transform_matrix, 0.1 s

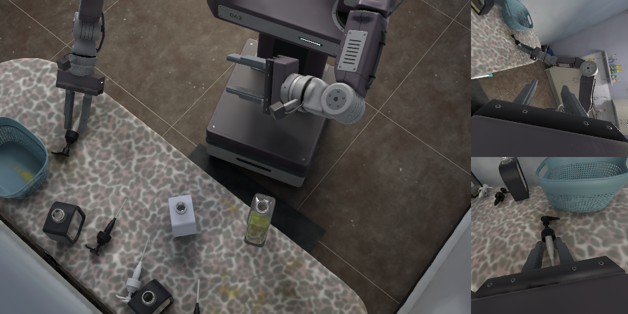R 547 -415 731, 76 11 -65, 14 -99 -1, 30. L 437 -16 1069, -19 -88 -43, -63 -23 75, 56. Camera 1037 195 2107, -38 -12 -92, -36 93 2
right matrix: 0.641 0.136 0.756 0.547 0.084 -0.991 0.107 -0.415 0.763 -0.005 -0.646 0.731; gripper: 0.030
left matrix: 0.757 -0.626 -0.187 0.437 -0.407 -0.229 -0.884 -0.016 0.511 0.745 -0.428 1.069; gripper: 0.056

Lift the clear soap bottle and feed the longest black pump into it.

right matrix: 0.641 0.135 0.756 0.546 0.083 -0.991 0.106 -0.416 0.763 -0.005 -0.646 0.730; gripper: 0.025
left matrix: 0.757 -0.626 -0.187 0.437 -0.407 -0.229 -0.884 -0.016 0.511 0.745 -0.429 1.069
